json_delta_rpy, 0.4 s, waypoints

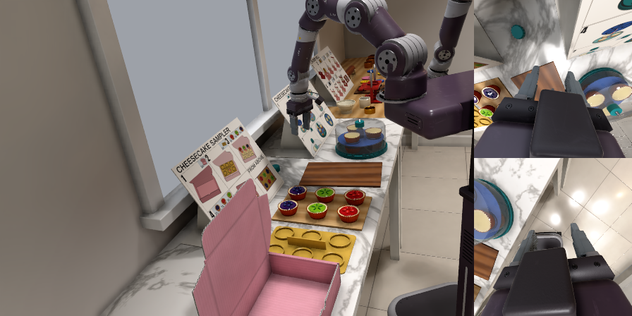R 425 -138 156, 33 5 -94, 13 -99 0, 69. L 471 365 152, 10 4 -99, 45 -89 1, 54. Base. Camera -912 774 686, 91 -9 -39, -17 -97 -17

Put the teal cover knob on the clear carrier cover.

{"right": {"position": {"x": 0.0, "y": 0.5, "z": 0.0}, "rotation": {"roll": -0.1, "pitch": 0.0, "yaw": 0.0}}, "left": {"position": {"x": -1.4, "y": 122.1, "z": -96.0}, "rotation": {"roll": -2.8, "pitch": 5.9, "yaw": 24.1}}}
